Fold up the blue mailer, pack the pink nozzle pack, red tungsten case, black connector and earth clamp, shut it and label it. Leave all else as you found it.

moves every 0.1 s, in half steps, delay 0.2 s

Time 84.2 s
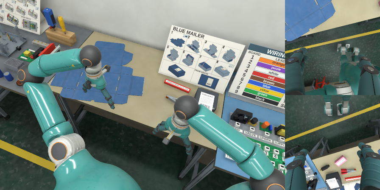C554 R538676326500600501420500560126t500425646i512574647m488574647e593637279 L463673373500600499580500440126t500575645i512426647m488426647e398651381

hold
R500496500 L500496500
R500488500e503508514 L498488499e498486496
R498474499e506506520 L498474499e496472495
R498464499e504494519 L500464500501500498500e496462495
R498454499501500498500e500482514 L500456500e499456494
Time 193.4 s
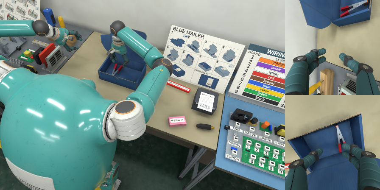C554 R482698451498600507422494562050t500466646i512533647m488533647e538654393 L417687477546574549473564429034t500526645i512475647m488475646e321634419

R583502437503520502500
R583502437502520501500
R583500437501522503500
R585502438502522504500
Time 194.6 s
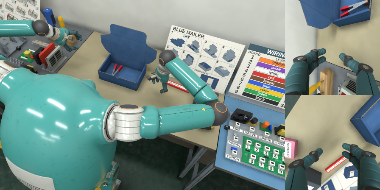C554 R539700409497598517462483591050t500466646i512533647m488533647e576647333 L417687477546574549473564429034t500526645i512475647m488475646e321634419

R583502437503522502500
R585500436503520502500
R585500436503520502500
R583500437503522502500
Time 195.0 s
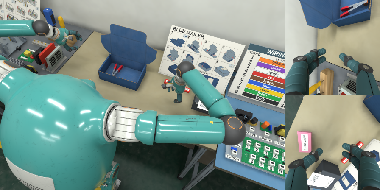C554 R557700395498598520477480595050t500466646i512533647m488533647e575631312 L417687477546574549473564429034t500526645i512475647m488475646e321634419

R583502437503522502500
R585502436503522502500
R586500437503522502500e467434481
R585504438503520502500
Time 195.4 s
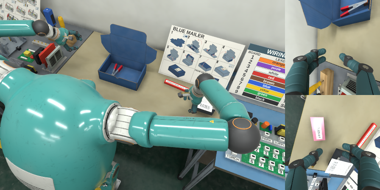C554 R575701382500597523494477597050t500466646i512533647m488533647e567609303 L417687477546574549473564429034t500526645i512475647m488475646e321634419

R577520443503518502500
R564544449502518501500
R540570468
R513586487
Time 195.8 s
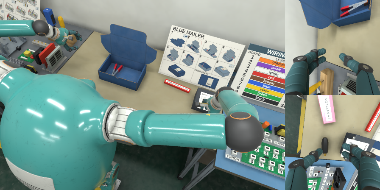C554 R591704371501597525507475597050t500466646i512533647m488533647e565605301 L417687477546574549473564429034t500526645i512475647m488475646e321634419

R502560497
R500520500
hold
hold
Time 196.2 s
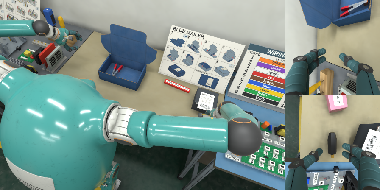C554 R594717368502597525510475596050t500466646i512533647m488533647e569613302 L417687477546574549472564429034t500526645i512475647m488475646e321634419

hold
hold
R494526506506504499500
R487550513508508498500t500504500i500496500m500495500
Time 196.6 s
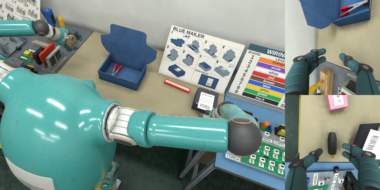C554 R594717368502597525509475596050t500466646i512533647m488533647e569613302 L417687477546574549473564429034t500526645i512475647m488475646e321634419

R491542511t500505500i500495500
R498520506503502499500t500505500i500495500m500495500
Rt500505500i500495500m500494500
R500504500t500505500i500495500m500495500
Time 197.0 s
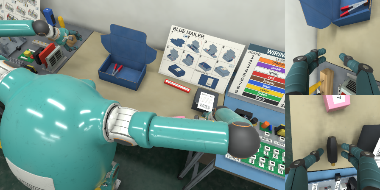C554 R593725371504596529513471595042t500470646i512529647m488529647e571618302 L417687477546574549473564429034t500526645i512475647m488475646e321634419

R500502500t500506500i500495500m500495500
Rt500506500i500495500m500494500
Rt500506500i500495500m500494500
Rt500506500i500495500m500494500
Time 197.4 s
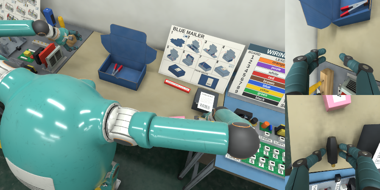C554 R593726371504596529513471595030t500476646i512523647m488523647e571619302 L417687477546574549473564429034t500526645i512475647m488475646e321634419

Rt500500499i500495500m500498500
R500494500t500502499i500499499
R499480497t500508497i500496498m500494498
R500454493500498500500t500515495i500492497m500490496
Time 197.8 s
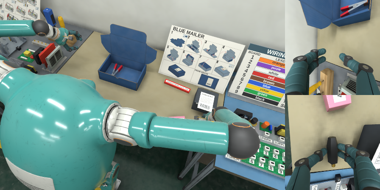C554 R593725370504596529513471595026t500477646i512520647m488520647e571619302 L417687477546574549473564429034t500526645i512475647m488475646e321634419

R499422487498492499500t500519493i500488496m500486495
R495402490497484498500i500487496
R486400500495476497500
R468420520494470498500t500516494
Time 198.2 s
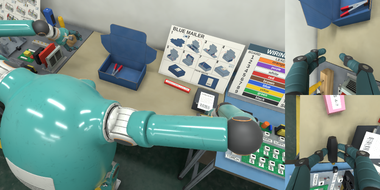C554 R592710368503596528507472596022t500480645i512520646m488519647e565605301 L417687477546574549473564429034t500526645i512475647m488475646e321634419

R442456546494468498500
R424486563492470497500
R418500568492472497500
R417500570495472497500
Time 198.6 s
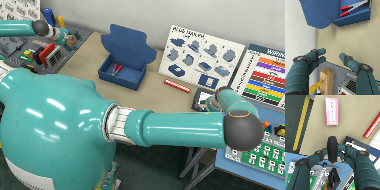C554 R580699376500597523484477596022t500480645i512519646m488519647e564603301 L417687477546574549473564428034t500526645i512475647m488475646e321634419

R417500570497472498500
R417500570497472498500e544618545
R417500570495472497500e537622564
R416500572495472497500e524612592
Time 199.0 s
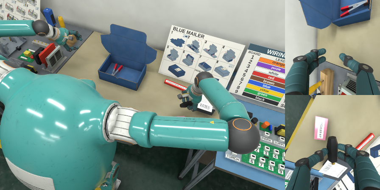C554 R562699391497598519464481591022t500480645i512519646m488519647e573624307 L417687477546574549472564429034t500526645i512475647m488475646e321634419

R417498570495472497500
R415500569492470497500
R413500568492470497500
R415500569495472497500
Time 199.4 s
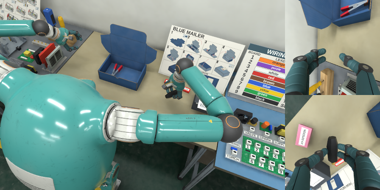C554 R544699406497599514444486582022t500480645i512519646m488519647e577646329 L417687477546574549472564429034t500526645i512475647m488475646e321634419

R416500567495472497500
R414500566495472497500
R415500569495472497500
R415500569495472497500
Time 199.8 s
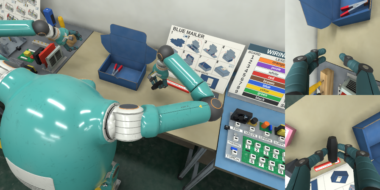C554 R523699422497600508426492567022t500480645i512519646m488519647e570655355 L417687477546574549472564429034t500526645i512475647m488475646e321634419

R416500567495470497500
R416500567495470497500
R415500569495472497500
R419508562497474498500
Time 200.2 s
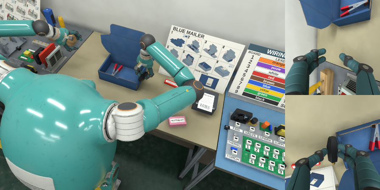C554 R507699435498600504414497551022t500480645i512519646m488519647e556656377 L417687477546574549473564428034t500526645i512475647m488475646e321634419

R430524553497478498500
R452530538499484497500
R478518519501492498500
hold
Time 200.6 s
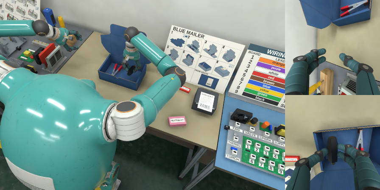C554 R492703447500600500407500536022t500480645i512519646m488519647e541657390 L417687477546574549473564428034t500526645i512475647m488475646e321634419

hold
hold
R500522500
R499546502499500502500
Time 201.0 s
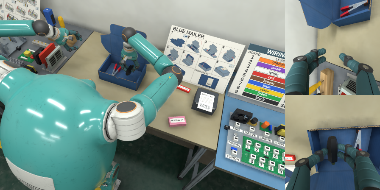C554 R492704447500600501407500536022t500480645i512519646m488519647e540657391 L417687477546574549473564429034t500526645i512475647m488475646e321634419

R498558499
R500556500500500500500
R500556500
R501552498
